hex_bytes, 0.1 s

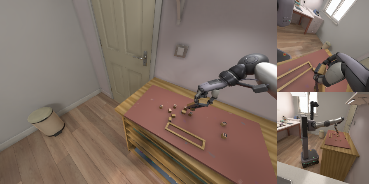R 275 309 290, -6 98 -19, -96 0 27, 16, tips 13 20 104, 13 59 105, 5 37 53, -8 36 47. Base. Head 0 40. Camera 1374, 0 64 76, 100 0 0

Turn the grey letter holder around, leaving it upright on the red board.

7F57B17F27D08C888BFEA800800800800800800800800800800800800800800800800800
